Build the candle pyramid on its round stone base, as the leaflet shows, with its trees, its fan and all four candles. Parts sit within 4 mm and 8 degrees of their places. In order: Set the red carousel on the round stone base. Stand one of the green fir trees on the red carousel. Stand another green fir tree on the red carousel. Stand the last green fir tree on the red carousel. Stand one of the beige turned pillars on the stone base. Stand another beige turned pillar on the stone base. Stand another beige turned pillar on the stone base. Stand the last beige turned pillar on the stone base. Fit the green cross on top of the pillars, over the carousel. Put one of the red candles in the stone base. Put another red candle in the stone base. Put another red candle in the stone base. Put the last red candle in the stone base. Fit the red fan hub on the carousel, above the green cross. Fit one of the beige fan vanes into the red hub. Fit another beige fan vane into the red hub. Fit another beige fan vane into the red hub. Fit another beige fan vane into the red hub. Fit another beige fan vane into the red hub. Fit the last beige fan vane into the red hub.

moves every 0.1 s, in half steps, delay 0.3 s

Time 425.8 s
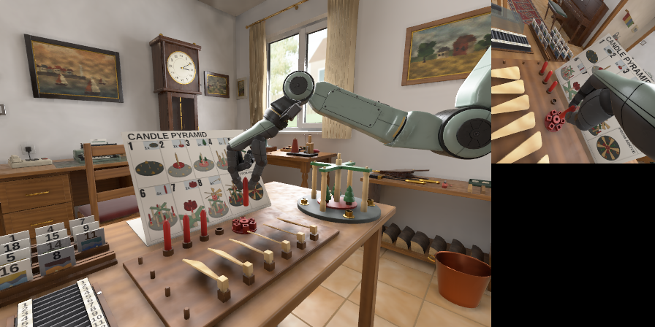C509 R503533391498600500401498516000t519542648i522569650m508554576r487551568e611503369

R601474532
R601474532
R601474532500500498500
R601474532
R599474533t503514495
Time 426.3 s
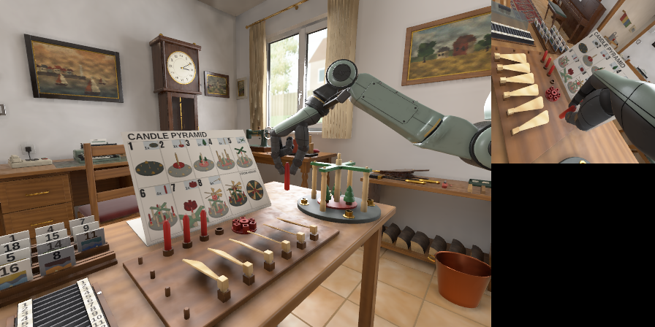C509 R530525399498600500401498516000t519542648i522569650m508554576r487552568e629509368

R600474535502500498500
R600474537
R600474537502500500500
R599474539502502500500
R595474542502502500500
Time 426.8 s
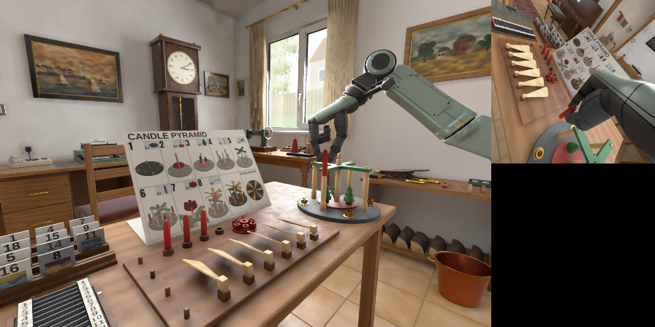C509 R560516408498600501401497516000t520542648i522569650m508554576r487552568e645512364

R591474542502502502500
R588476547505502503500
R585478552505504503500
R579492557505504505500
R573514564507504505500
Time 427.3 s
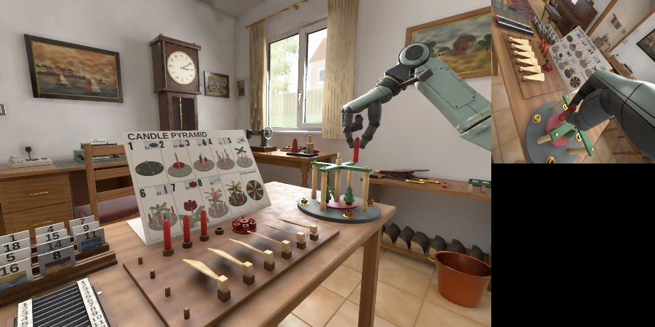C509 R584510418494600503402494517000t520542648i522569650m508554576r487552568e650513362

R556550553
R535582534497500494500
R513600518494496491500
R501606508494496489500
R498596502494496491500
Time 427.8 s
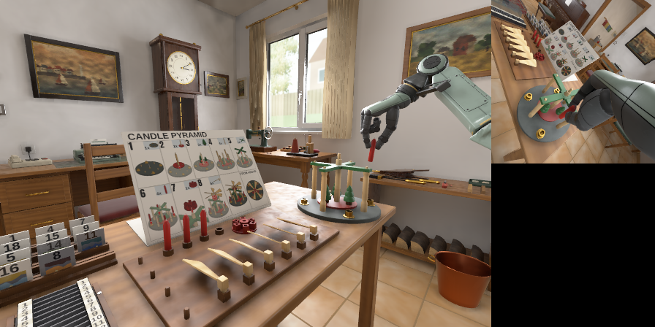C509 R602515432490599507403489520000t520542648i522569650m508554576r487552568e652513361

R500580500495496493500
R500558502497498494500
R500536500
R500518500
hold
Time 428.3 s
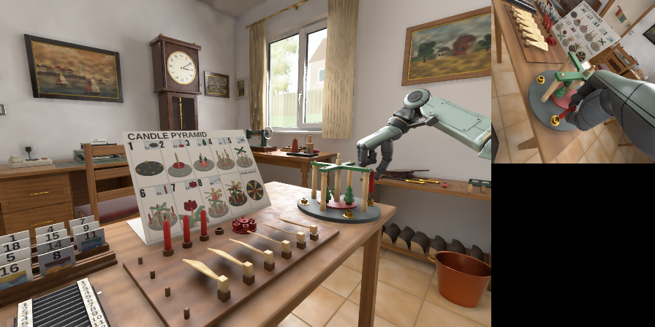C509 R603540433498600500401498516000t520542648i522569650m508554576r487552568e654513355

hold
hold
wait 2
R500504500
R500508500
R500510500498500502500t504514496
